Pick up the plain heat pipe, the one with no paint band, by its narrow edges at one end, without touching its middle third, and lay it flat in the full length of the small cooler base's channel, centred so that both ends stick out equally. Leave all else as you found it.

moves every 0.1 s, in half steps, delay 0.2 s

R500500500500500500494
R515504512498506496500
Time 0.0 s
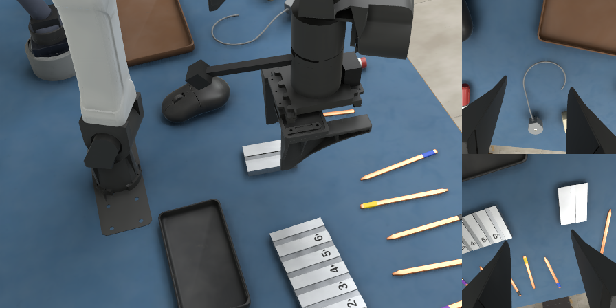C548 R501651388499600501477499597075 L476651474498600499477500597075

R541512532497516492481
R564522560495520488500
R585532588495522488469
R600538608495520488500
R605540620495520488488
R605542622495518486500
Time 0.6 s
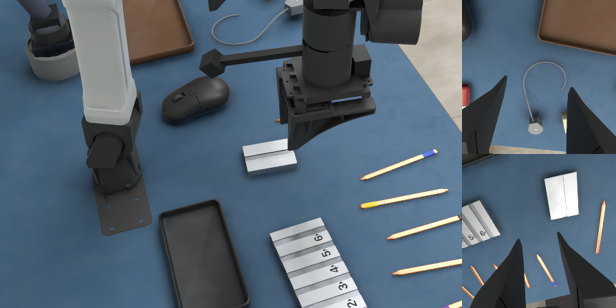C548 R507654398500600500481500598044 L476651474498600499477500597075

R603544622
R594548613
R582550598497514490500
R566546578497512492500
R550542557495510494497
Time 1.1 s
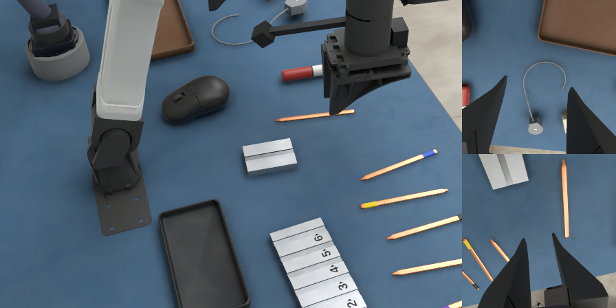C548 R523662419504600498485502599032 L476651474498600499477500597075

R538532540
R529526527
R522518518
hold
R517508508
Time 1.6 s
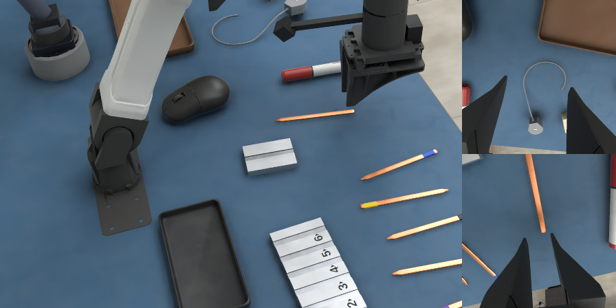C548 R528668427505600497488504599029 L476651474498600499477500597075

hold
R515508507498502498494
R509518509500502500500
R501536512504502502500
R495550515504502504500
R491558513
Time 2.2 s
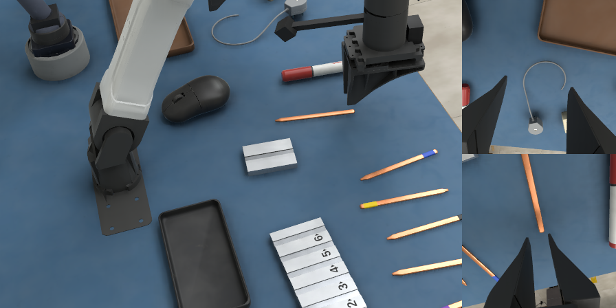C548 R528668427505600497489504599023 L476651474498600499477500597075

R487560511
R489556511
R493548511503502506500
R493542509
R491536507501502506500
